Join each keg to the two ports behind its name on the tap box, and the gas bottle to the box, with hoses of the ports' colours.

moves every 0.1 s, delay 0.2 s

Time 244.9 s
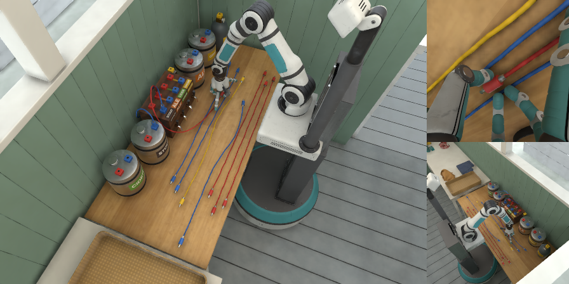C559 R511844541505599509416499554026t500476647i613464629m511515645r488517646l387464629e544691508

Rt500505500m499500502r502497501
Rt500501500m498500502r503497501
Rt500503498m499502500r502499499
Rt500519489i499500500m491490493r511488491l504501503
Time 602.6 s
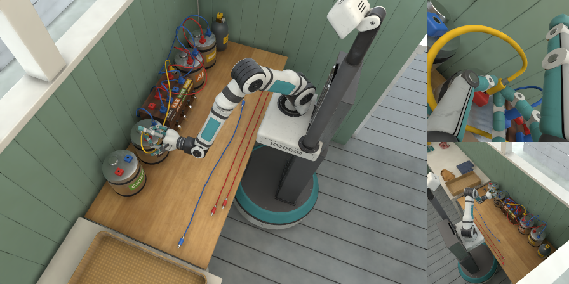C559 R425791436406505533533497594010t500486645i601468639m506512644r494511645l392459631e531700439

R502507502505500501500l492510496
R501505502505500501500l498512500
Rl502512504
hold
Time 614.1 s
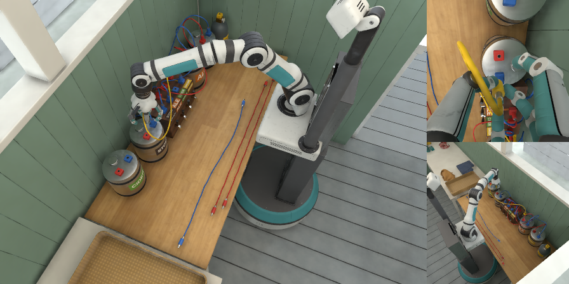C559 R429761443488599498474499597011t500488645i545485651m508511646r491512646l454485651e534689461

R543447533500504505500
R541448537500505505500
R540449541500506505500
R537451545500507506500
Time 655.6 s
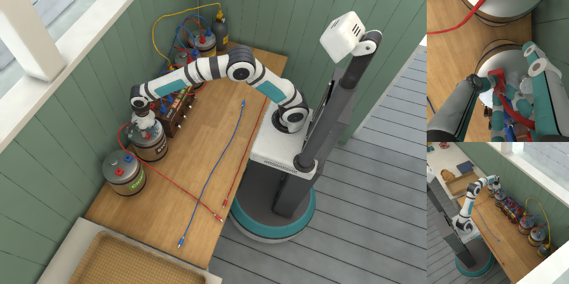C559 R421791440490599499495500600012t500487649i565479655m508513647r492511647l463488648e523691445

Rt500538468i530491485m481473475r519474476l445482488
Rt500539465i504499497m480470472r520471473l484495492
Ri493502504l501501500
Rt500538466l505502503
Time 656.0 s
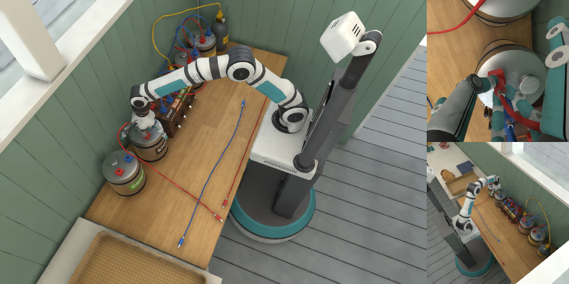C559 R421791440490599499495500600011t500488648i601467638m508514647r492512647l401468640e523691445

Ri494502503l506502503
Ri494502503l506502503
hold
hold
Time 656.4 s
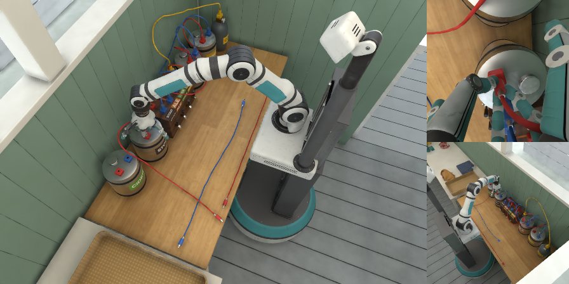C559 R421791440490599499495500600011t500489647i594469642m508514647r492512647l405469642e523691445

Ri492503502l507502502
Ri481506507l519506507
Ri478507507l522507507
Ri478507505l522507506
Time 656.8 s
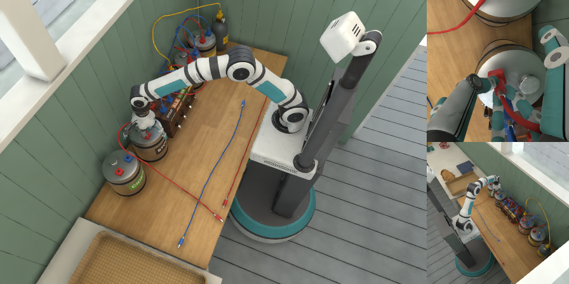C559 R421791440490599499495500600011t500489647i586472645m508514647r492512647l412472645e523691445

Ri477507503l523507503
Ri479507501l521507502
Ri482506500l517505500
Ri487504498l512504499
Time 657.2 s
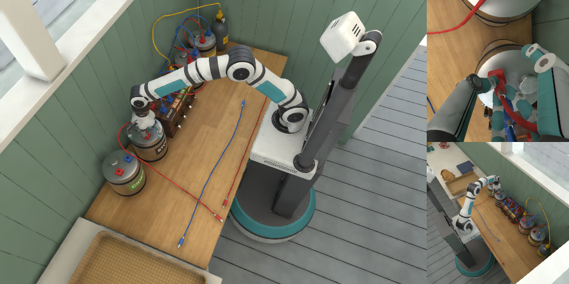C559 R421791440490599499495500600011t500489647i560480652m508514647r492512647l439480652e523691445

hold
hold
R501490502
R501478502
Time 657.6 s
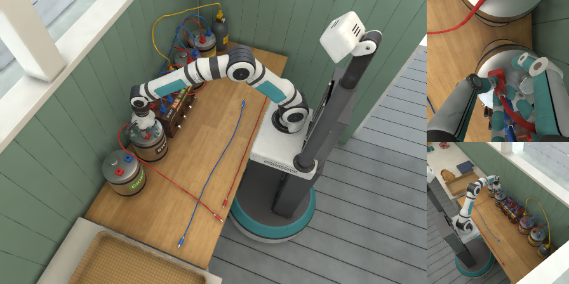C559 R421791440490599499495500600011t500489647i544485650m508514647r492512647l454485651e523691445

R501458502
R502445504500501500500
R502442517500508500500
R502449534499517500500
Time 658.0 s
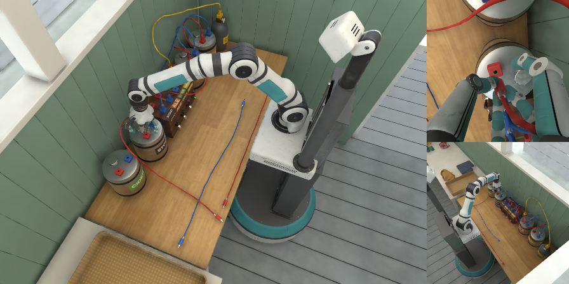C559 R421776441490599499496500600011t500489647i544485650m508514647r492512647l454485651e527687446

R503465554498526500500
R503481568498533500500
R503495574498536500500
R503506571499535500500
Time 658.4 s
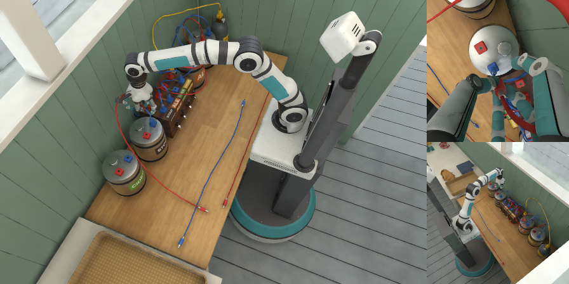C559 R422761458490599500524502597011t500489647i544485650m508514647r492512647l454485651e529685450

R501525553505527499500
R499541532511517498500
R498547512514508498500
R500544502513503498500
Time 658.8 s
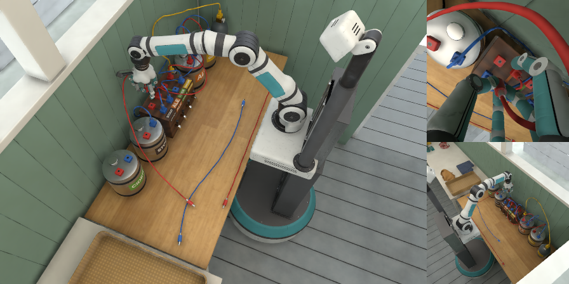C559 R422770485493599510565497576011t500489647i544485650m508514647r492512647l454485651e525689459

R501534499509501499500
R502525500
R502512500
hold
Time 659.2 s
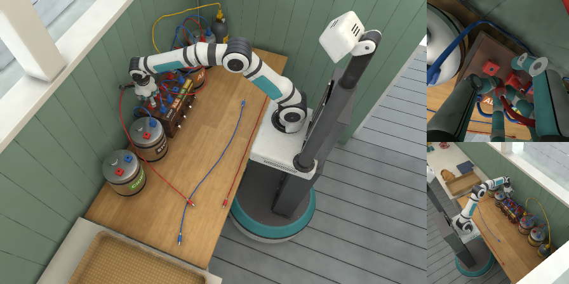C559 R422785486496597523568486572011t500489647i544485650m508514647r492512647l454485651e521693457

hold
R501499500
hold
hold
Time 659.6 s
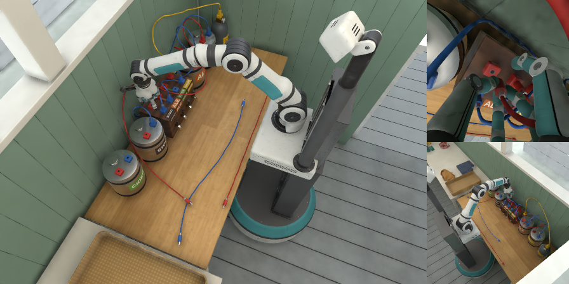C559 R422787486496597523568486572011t500489647i544485650m508514647r492512647l454485651e521693457

R501506500497505500500
R501512499495510500500
R501514500496508500500
R502510501
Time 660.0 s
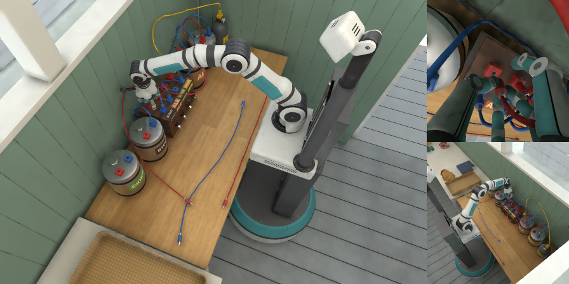C559 R422790485498598520572488568011t500489647i544485650m508514647r492512647l454485651e519695458

R502506501
R501505500
R501505500
R501506501
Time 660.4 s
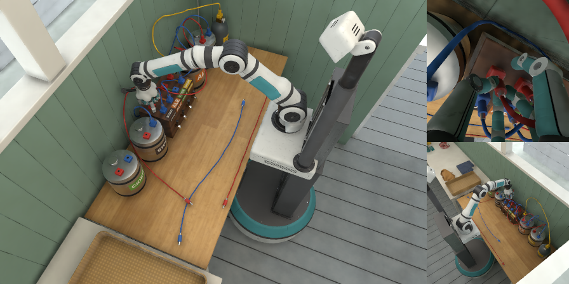C559 R422793485498598518574489566011t500489647i544485650m508514647r492512647l454485651e518696459

R502504501
hold
hold
R502509501
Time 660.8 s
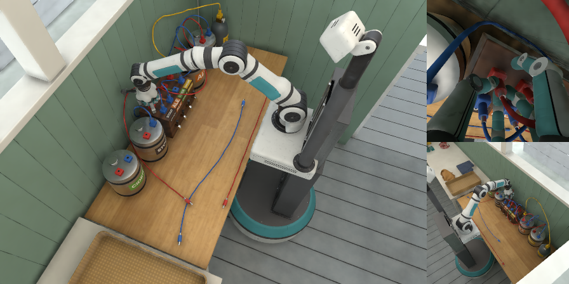C559 R422794485498598518574489566011t500489647i544485650m508514647r492512647l454485651e518697459

R502516501
R502519501
R502523501
R502519501
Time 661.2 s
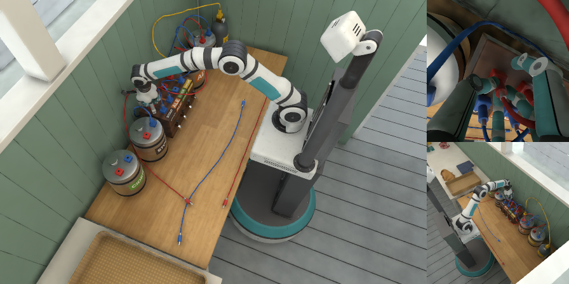C559 R422796485497598519574490566012t500490646i544485650m508515647r492512647l454485651e517697459

R502518501
R502514501i493503497l506502497
R502510501
R502506501l506502497
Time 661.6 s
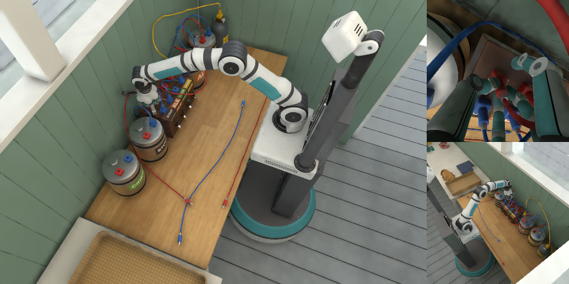C559 R422797485497598519574489566012t500491645i543485650m508516648r493513647l455485651e517698459

R502502501l504501497
R502502501
R502502501
hold
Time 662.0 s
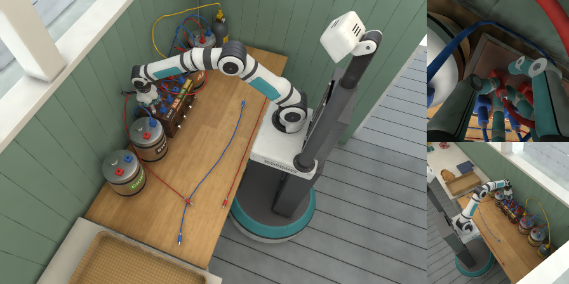C559 R422797485498598519574489566012t500491645i537488647m508516648r492513647l463488646e517698459

hold
Rt500509491i498501499m500499497r500500497l502501500
Rt500487498m506508500r494508500
Rt500487498
R502500501t500487497m506508499r494508499
Rt500481501m507508500r493508499
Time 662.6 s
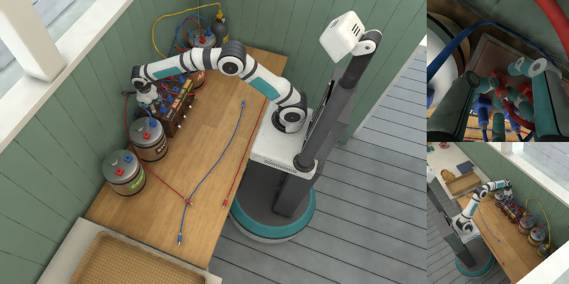C559 R422797485498598518574489566025t500483643i535489646m512521647r489518646l465488646e517698459

Rt500483503m508508500r492509500
Rt500488504m507505500r493509501
Rt500496503
R502498501500500500500r497504501
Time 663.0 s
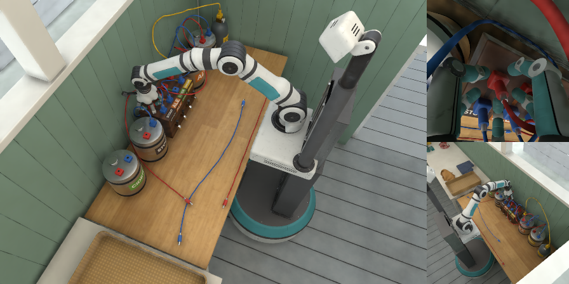C559 R422798485498598518574489566050t500465644i535489646m518528647r482525646l465489646e517698459

Rt500500501
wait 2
R502484501
R502469501
R502454501
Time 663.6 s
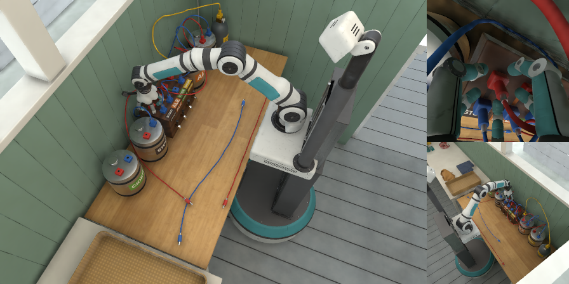C559 R422798485498598519574489566056t500463647i535489646m521530646r480528647l465489646e517697459

R501448501
R500446501
R500453501
R501472500
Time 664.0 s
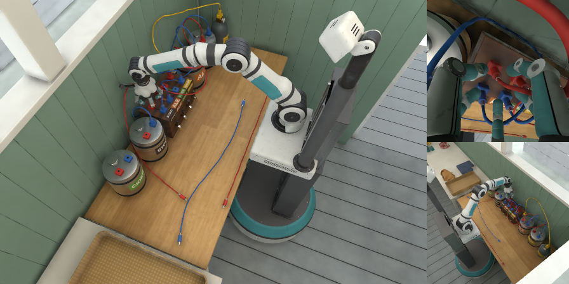C559 R422779485498598519574489566057t500463647i533489646m521530646r479529647l465489646e522692458

R501490500
hold
hold
hold
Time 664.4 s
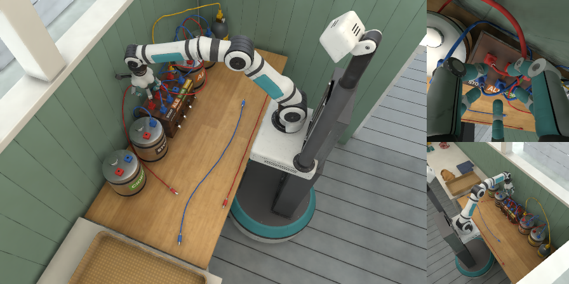C559 R422770485498598519574489566057t500463647i534489646m521530646r479529647l465489646e523691458

hold
hold
R502490501499500500500t500501500i513496504r501499500l488496504
R502480500497500501500t500505500i576475485m498497500r503496500l425475485
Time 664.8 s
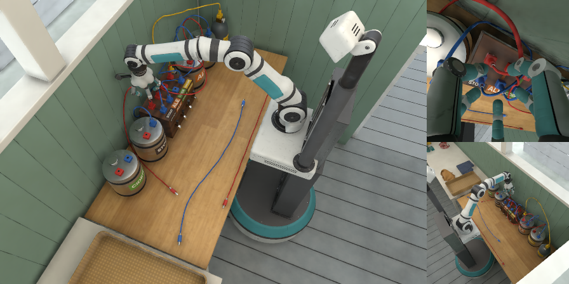C559 R422770485498598519574489566057t500463647i534489646m521530646r479529647l465489646e523691458

R503469496490499504500t500508500i577475482m496494500r505494500l424475482
R505466488485498506500t500510500m494492500r506492500
R510476466488498506500t500506500m493491500r503495500
R513491443495499505500t500506500m497496500r503495500
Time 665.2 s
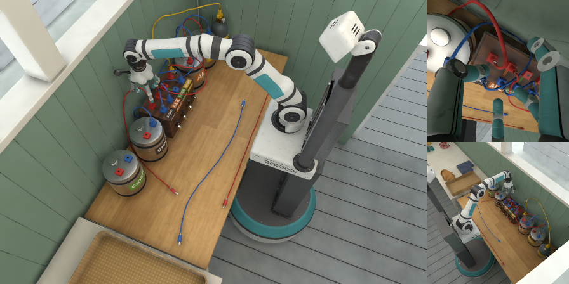C559 R422763484496599512574495567050t500468647i590471645m520528646r481527647l410470645e525689459

R516503428498499502500t500504500m497496500r503496500
R518507427499499499500t500509496i501499499m496494497r505493497l500501500
R518512429499499497500t500502500i501500499m499499500r501499500l499500499
R519517431498499497500m500499500r500499500
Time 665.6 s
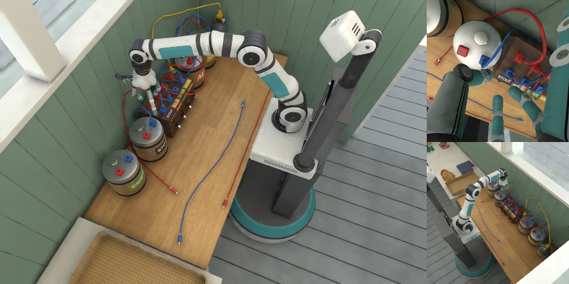C559 R427758459490599501573507569032t500476647i612464630m514520647r486520647l388463630e535681450

R520524434498499497500t500497502r499501501
R521530437499499497500
R523537441499501497500i502499498
R525543446499502497500
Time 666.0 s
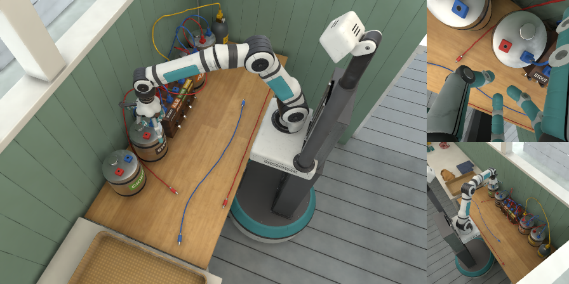C559 R434765433493600500572505569029t500478647i612464630m513518646r487518646l387463629e537680443

R527549452500503496500
R526554457501503496500i500500499
R522558461501500496500
R518560464500495497500
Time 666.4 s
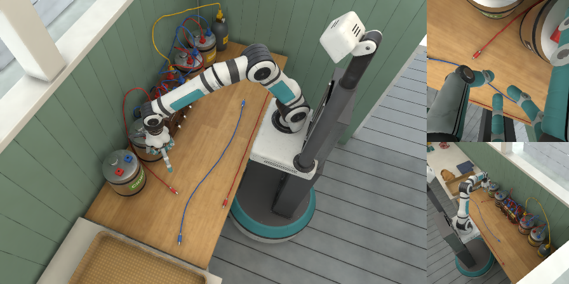C559 R445787407499600501574500567029t500477647i613463629m514518646r487518646l387463629e534683432

R511558469500491497500
R504554475500488498500i500500501
R501544486
R501533496499497501500i500500501
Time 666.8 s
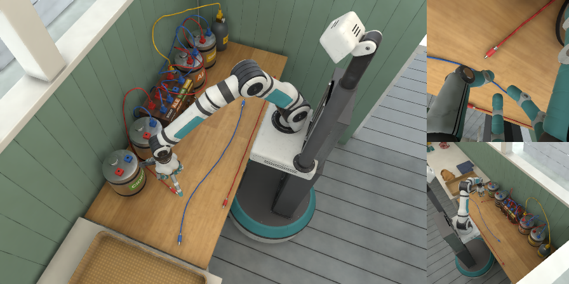C559 R451812392505600502568495573029t500477647i612464629m514518646r487518646l387463629e525694423

R501516501
hold
R501498500i501500499
hold
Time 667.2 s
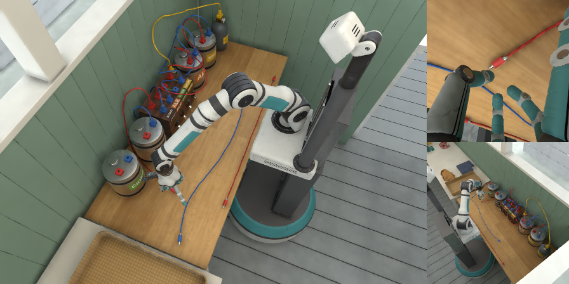C559 R451824390505600502564495577029t500477647i612464630m514518646r487518646l387463629e521698421

hold
Ri502499498
hold
R501498501
Ri500500499
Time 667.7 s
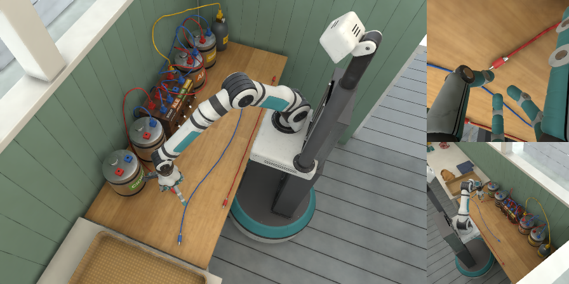C559 R451824390504600502564496576029t500477647i612464630m514518646r487518646l387463629e521698421

hold
hold
R499513503497500498500
R497528505494500497500i500500501
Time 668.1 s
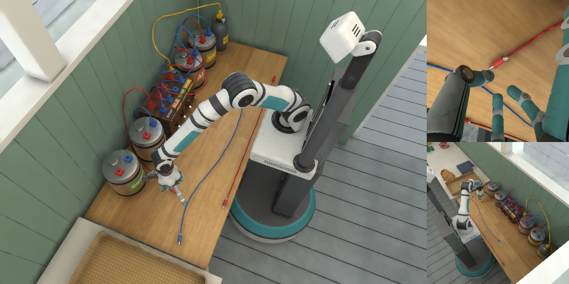C559 R451824390504600502564496576029t500477647i612464630m514518646r487518646l387463629e522698421

R497537505494500497500
R498536503495500499500i500500501
R500532502
R501525502499500500500
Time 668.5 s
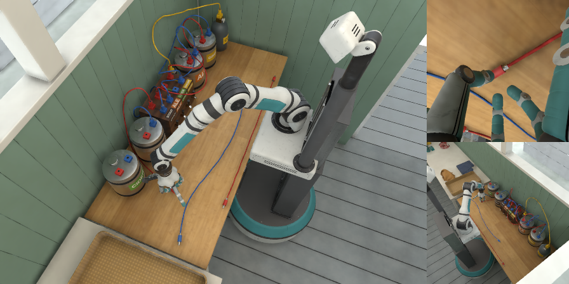C559 R449836391508600495564499577029t500477647i613463629m514518646r487518646l387463629e516704422

R501514501i501500499
hold
hold
Rt500502500m500500501r501499500
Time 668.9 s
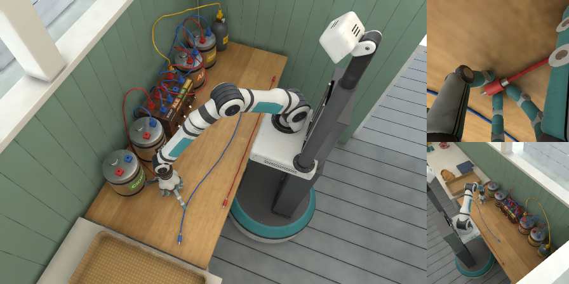C559 R449845391508599493564500577029t500477647i611464631m513518646r487518646l387463629e512710421

Rt500505500m498497501r503496500
Rt500505500
Rt500505500m498496500r503496500
Rt500505500m498496500r503496500
Rt500506500m498496500r503496500
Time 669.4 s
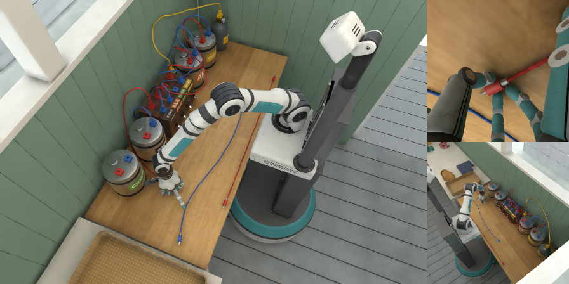C559 R449845392508599494564500577021t500482647i611464631m511516646r489515647l387463629e512710421

R502500500t500502499m500499500r501499499
Rt500515491i500499500m493489493r508488492l503501503
Rt500528479i497501502m485480483r515478482l506502505
Rt500536469i494502505m481473475r520472474
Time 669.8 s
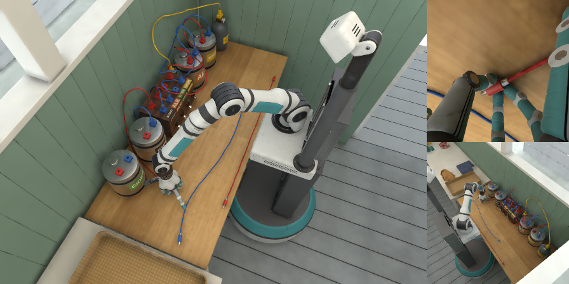C559 R449845391508599493564500577018t500484648i611464631m510514647r490514647l387463629e512710421

Rt500534470i494502505m482474476r518473475l506502505
Rt500534471i494502505m484474477r517472475l506502505
Rt500533472i494502505m485473478l506502505
Ri494502504l506502504
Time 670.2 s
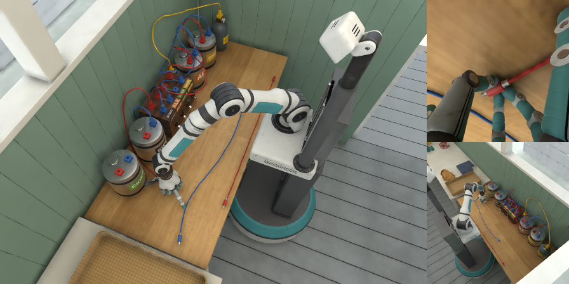C559 R449845391508599493564500577013t500487645i606466635m507514645r493514646l393466635e512710421

Ri494502504l506502504
Ri497501502l493498493
Ri501500500l489496491
Rr516471476l489496490
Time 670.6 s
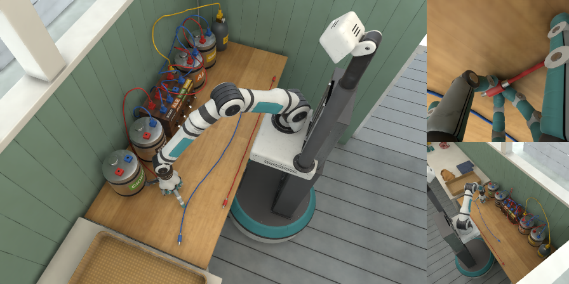C559 R449845391508599494564500577013t500487645i601467639m507514645r493513646l400468639e512710421

hold
Rl497499497
hold
hold
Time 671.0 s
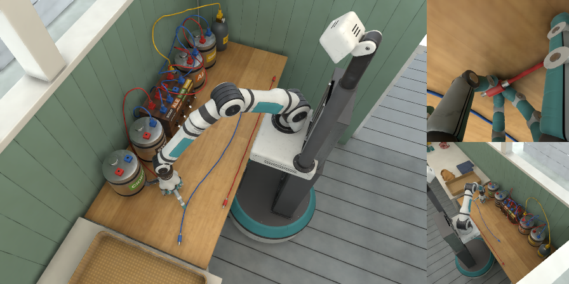C559 R449845391508599494564500577013t500487645i602467638m507514645r492513646l390464631e512710421

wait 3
R501489500
R501477500
R501458500504499502500
R502444501507499505500
